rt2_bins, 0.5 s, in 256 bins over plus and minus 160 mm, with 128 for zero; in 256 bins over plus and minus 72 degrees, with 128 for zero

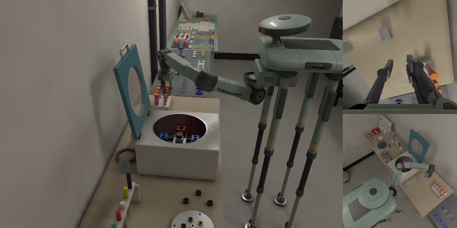R 739 -68 217, -5 0 -100, 93 -37 -5, 34. Base. Camera 501 1542 1036, 11 -85 -52, -99 -13 0

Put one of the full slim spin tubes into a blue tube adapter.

0 150 42 116 129 125 157 184 128 128 128
